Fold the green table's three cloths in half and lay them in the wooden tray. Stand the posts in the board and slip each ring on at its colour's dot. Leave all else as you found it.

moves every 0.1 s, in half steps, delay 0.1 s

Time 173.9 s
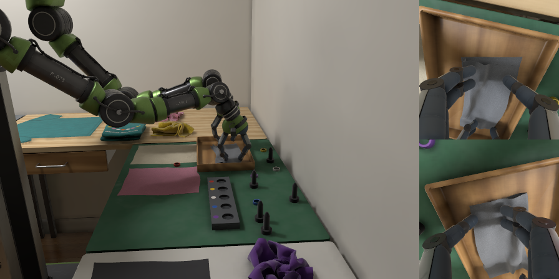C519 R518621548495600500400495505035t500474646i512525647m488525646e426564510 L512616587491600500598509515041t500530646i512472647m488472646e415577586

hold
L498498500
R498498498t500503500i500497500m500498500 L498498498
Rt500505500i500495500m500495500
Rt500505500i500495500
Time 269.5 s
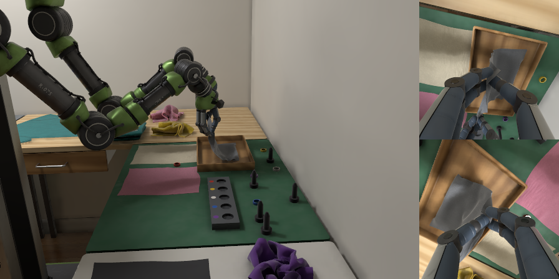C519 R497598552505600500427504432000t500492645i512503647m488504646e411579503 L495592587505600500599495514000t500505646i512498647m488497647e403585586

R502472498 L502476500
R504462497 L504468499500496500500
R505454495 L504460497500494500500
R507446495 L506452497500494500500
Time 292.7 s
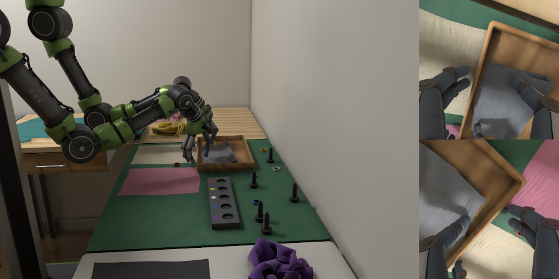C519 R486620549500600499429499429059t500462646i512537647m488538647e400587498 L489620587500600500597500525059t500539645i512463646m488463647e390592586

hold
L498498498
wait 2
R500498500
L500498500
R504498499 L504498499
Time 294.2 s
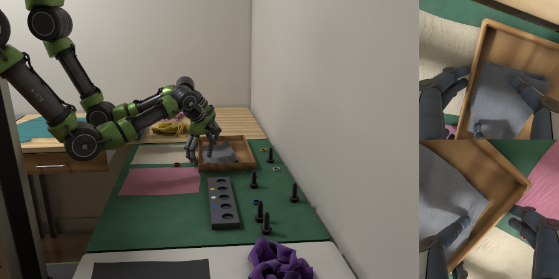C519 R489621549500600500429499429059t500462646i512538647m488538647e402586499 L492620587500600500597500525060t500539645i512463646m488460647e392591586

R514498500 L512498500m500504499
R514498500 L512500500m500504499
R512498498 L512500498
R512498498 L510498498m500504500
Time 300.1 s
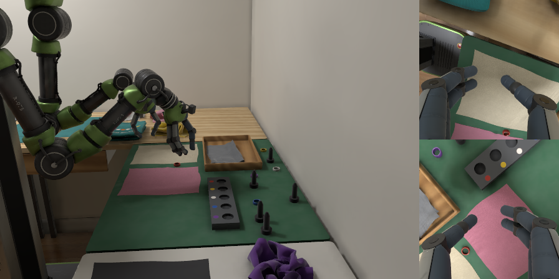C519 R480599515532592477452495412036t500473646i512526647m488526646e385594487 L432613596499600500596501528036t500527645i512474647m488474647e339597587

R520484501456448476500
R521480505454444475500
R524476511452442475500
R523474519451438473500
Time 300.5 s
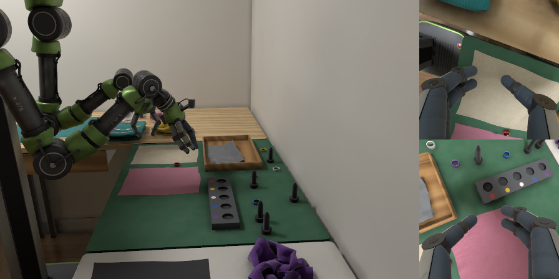C519 R484597515552579468478476405036t500473646i512526647m488526646e384595487 L432613596499600500596501528036t500527645i512474647m488474647e339597587

R522472527449436471500
R520470535447432472500
R516468542445430470500
R512468553443426470500
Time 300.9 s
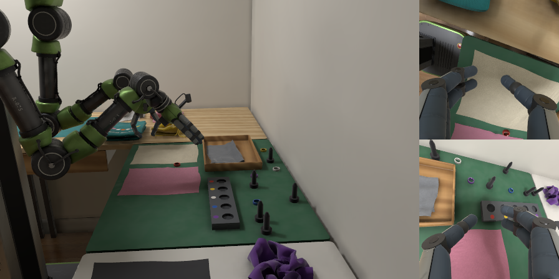C519 R488592519572562470502454411036t500473646i512526647m488526646e382595488 L432613596499600500596501528036t500527645i512474647m488474647e339597587

R507470560441424471500
R500472569439422471500
R491476576439420471500
R482480582439418471500
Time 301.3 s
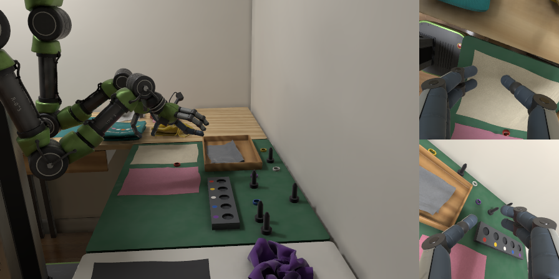C519 R490587528590541487525426437036t500473646i512526647m488526646e380596488 L432613596499600500596501528036t500527645i512474647m488474647e339597587

R474484585439418471500
R467490586437416471500
R456496586437416471500
R448502585435416473500
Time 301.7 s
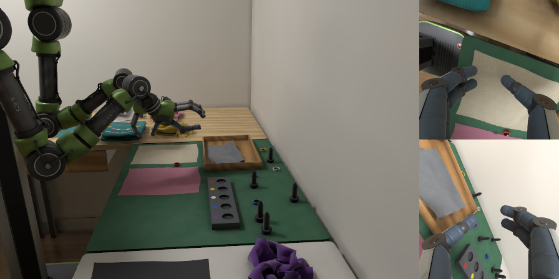C519 R487584543594527519531407481036t500473646i512526647m488526646e378596488 L432613596499600500596501528036t500527645i512474647m488474647e339597587

R441508580435416473500
R434514575435416473500
R429522565435416473500
R426528556436416475500
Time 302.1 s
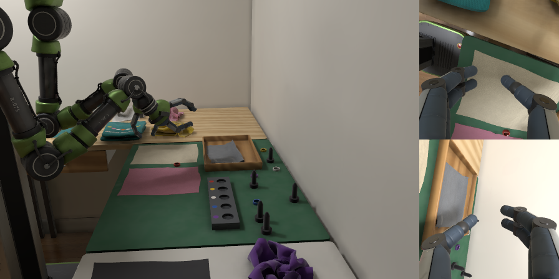C519 R477585559578528556510406533036t500473646i512526647m488526646e375596488 L432613596499600500596501528036t500527645i512474647m488474647e339597587

R422532546436418477500
R423536536436420477500
R423540526436422479500
R423542516436424481500
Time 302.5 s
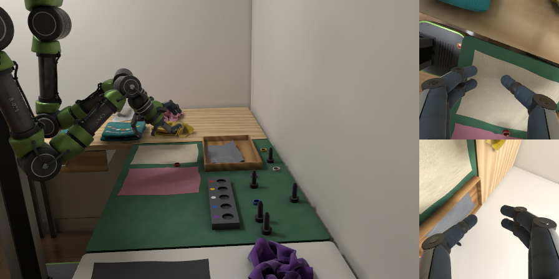C519 R466590566556541572481422559036t500473646i512526647m488526646e374597488 L432613596499600500596501528036t500527645i512474647m488474647e339597587

R426542503437426483500
R430540494439428483500
R435540486441430485500
R440538479443434486500
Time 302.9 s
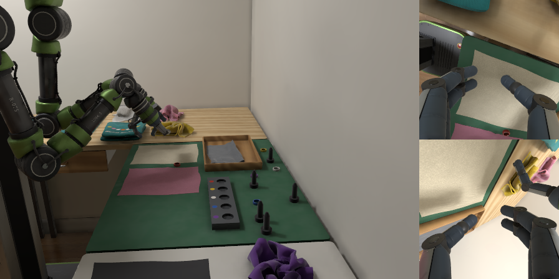C519 R453598568530563572446448567036t500473646i512526647m488526646e372597488 L432613596499600500596501528036t500527645i512474647m488474647e339597587

R445534472446436488500
R450530467448438488500
R456528464448442490500
R460524462450446491500
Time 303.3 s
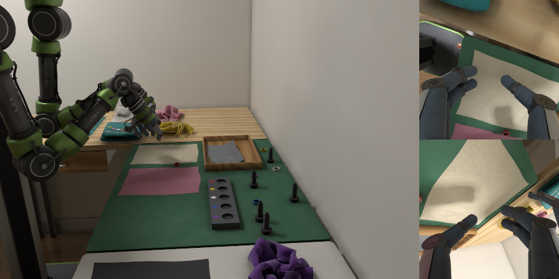C519 R444604564511582557421473554036t500473646i512526647m488526646e371597488 L432613596499600500596501528036t500527645i512474647m488474647e339597587

R466520461454450491500
R472514462456452492500
R476512461461456494500
R480508463463460496500
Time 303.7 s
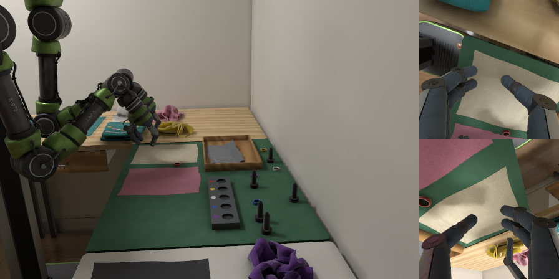C519 R438608557502594535406490533036t500473646i512526647m488526646e370597488 L432613596499600500596501528036t500527645i512474647m488474647e339597587

R485506466467464495500
R487504470469468495500
R490502473473472496500
R490500475477476497500
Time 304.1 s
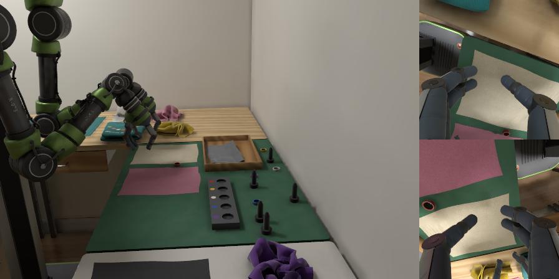C519 R435610551499599513401498512036t500473646i512526647m488526646e370597488 L432613596499600500596501528036t500527645i512474647m488474647e339597587

R493500479482480499500
R493500483486484498500
R496498486488488498500
hold
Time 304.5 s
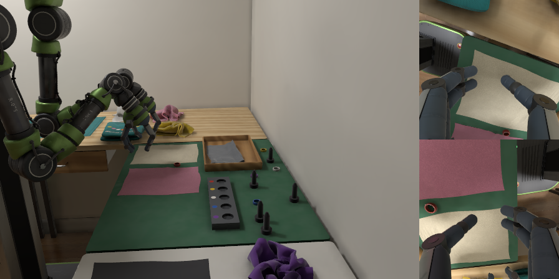C519 R434610547499600504400499502036t500473646i512526647m488526646e369597488 L432613596499600500596501528036t500527645i512474647m488474647e340597587

hold
hold
hold
R496502503 L498500498
R497506507 L498504498
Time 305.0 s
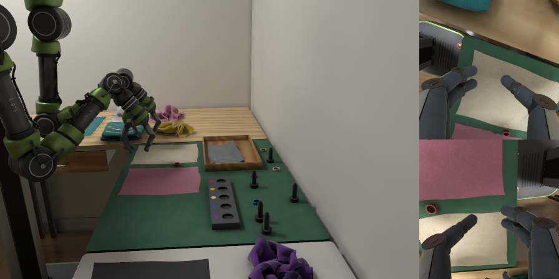C519 R434610546500600500400500498036t500473646i512526647m488526646e369597488 L432613596499600500596501528036t500527645i512474647m488474647e340597587

R496512517 L496508499
R496518525 L496514499
R495526535 L496518499
R494530541 L496520499
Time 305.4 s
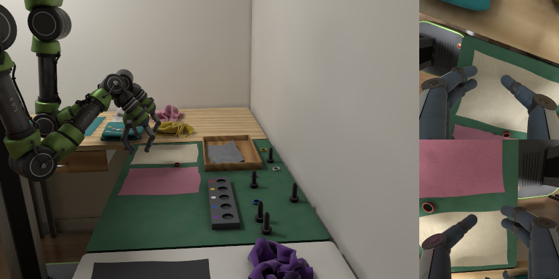C519 R434612549500600500400500499036t500473646i512526647m488526646e369597489 L432614596499600500596501528036t500527645i512474647m488474647e339597587

R492532542 L496522499
R494532537 L497522496
R495530531 L497522496
R497528523 L498522498
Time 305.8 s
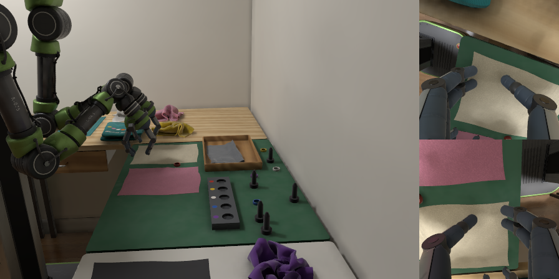C519 R433617555500600500400500499036t500473646i512526647m488526646e370597491 L432618596499600500596501528036t500527645i512474647m488474647e336596587

R498524512 L498522498
R497524505 L498522498
R496520501 L498520498
R498518500 L498518498
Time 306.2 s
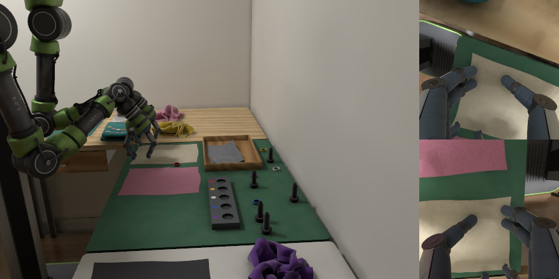C519 R433621558500600500400500499036t500473646i512526647m488526646e370597491 L431621596499600500596501528036t500527645i512474647m488474647e335596587

R498514498 L498512500
L498508500
R498504498
L498504498
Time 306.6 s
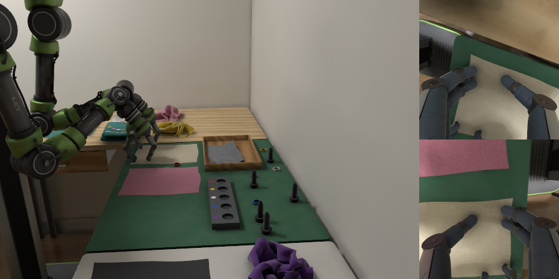C519 R433624558500600500400500499036t500473646i512526647m488526646e370597491 L431624596499600500596501528036t500527645i512474647m488474647e334595586

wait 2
Rt500504500i500496500m500496500 Lt500496500i500504500m500504500
Rt500505500i500495500 Li500505500m500505500
Rm500495500 Lt500495500
Rt500506500i500495500m500495500 Lt500495500i500505500m500505500
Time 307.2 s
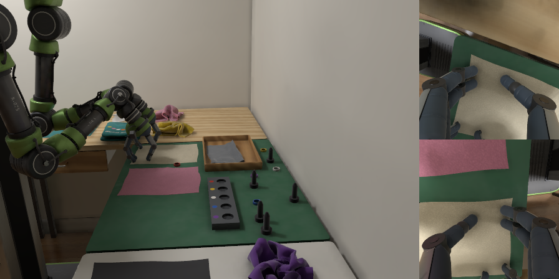C519 R432624558500600500400500499033t500475646i512525647m488523646e370597491 L431624595499600500596501528032t500525645i512476647m488475647e333595587

Rt500506500i500495500m500495500 Lt500495500i500505500m500506500
Rt500506500i500494500m500495500 Lt500495500i500505500m500501500
Rt500506499i500499499m500495500 L500504500t500495500i500505500
Rt500507499m500495500 Lt500495500i500505500
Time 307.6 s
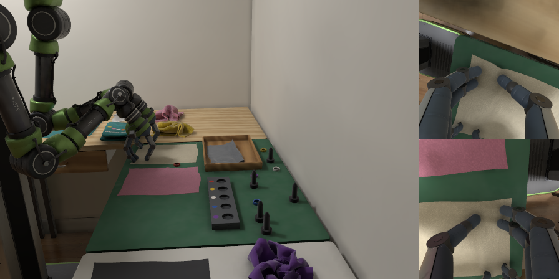C519 R432624558500600500400500499025t500480646i512524647m488518646e370597491 L431624595499600500596501528025t500521646i512482647m488475647e334595586

Rt500506499m500495500 Lt500494500i500505500
Rt500501500m500495500 Lt500494500i500505500
Rm500495500 Lt500500499i500505500
Ri500501500m500495500 Li500505500
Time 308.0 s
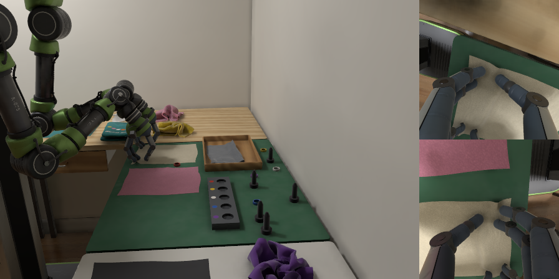C519 R433624558500600500400500499019t500483646i512524646m488513647e370597491 L432624596500600500596500528020t500518646i512487647m488475647e334595586

Rm500495500 Li500505500
Rm500494500 Li500505500
Rm500494500 Li500505500
Rt500503499i500499500m500497499 Lt500501500i500506500
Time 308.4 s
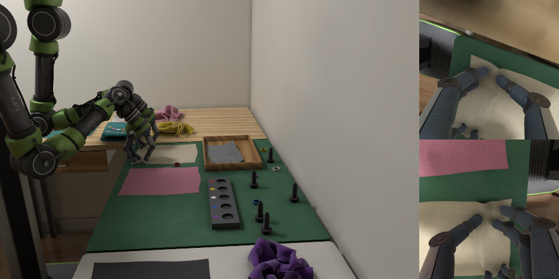C519 R432624558500600500400500498019t500481646i512524646m488510647e370597491 L431624595499600500596501528018t500519645i512491647m488477647e333595587

Rt500508497i500495499m500494497 Lt500496499i500504498m500504499
Rt500513495i500491498m500490495 Lt500491497i500507496m500508498
Rt500512495i500491497 Lt500487495i500510495m500511497
Ri500492498m500492497
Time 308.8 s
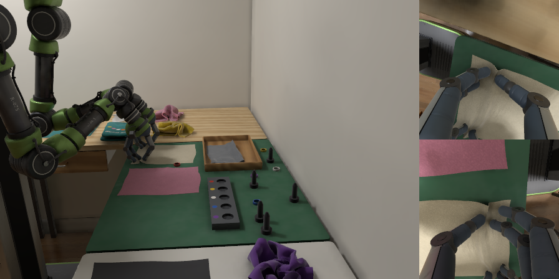C519 R432624558500600500400500498005t500490643i512520645m488504645e370597490 L431624595499600500596501528008t500514643i512497645m488480646e333596587

Rt500505498i500495499m500495498 Lm500508498
Rt500504499 Lt500495499i500506498
Rt500504499i500498500m500494498
Rt500504499
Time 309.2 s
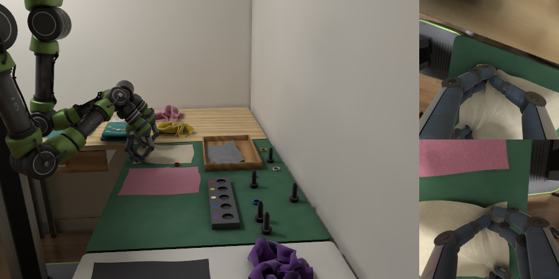C519 R432624558500600500400500499000t500494641i512513644m488502644e370597490 L431624596499600500596501528000t500509642i512498644m488489644e333595586

Rt500505499i500499500 Lt500495499i500507498m500502500
Ri500498500m500493497 Lt500495498
Rt500505498 Li500508497m500502500
Rt500505498i500498500m500492497 Lt500494498m500502500
Rt500505498 Li500508497
hold
R500498500t500505498i500499500m500492497 L500500500t500494497i500509496m500502499
R500496500t500506498 L500498500t500493497
R502492500i500499500 L500494500
R502490500i500499500m500491497 L500492500500500498500
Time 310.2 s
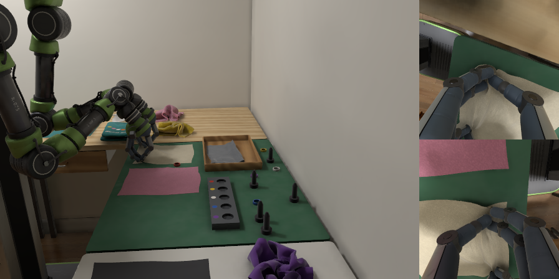C519 R432624558500600500400500499000t500495642i512510644m488501645e370597491 L432624596499600500596501528000t500507642i512498645m488491644e334596587

R502488500i500498500 L502490500
R502488500t500506497m500490496 L502488498t500495498i500509497m500502500
R502488498 L502486498
R502488498t500507497i500499500 L502486498
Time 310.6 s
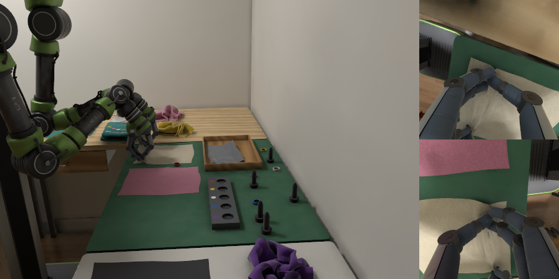C519 R433623559500600500400500499000t500496642i512509644m488501646e370597491 L432623596500600500596500528000t500505642i512500645m488492643e334596586

R502486498 L504486499t500494498m500501500
R504484499500500498500m500490496 L504484499500500498500i500509496
R506482499t500507497i500499500 L506482497m500501500
R510480498 L508478497
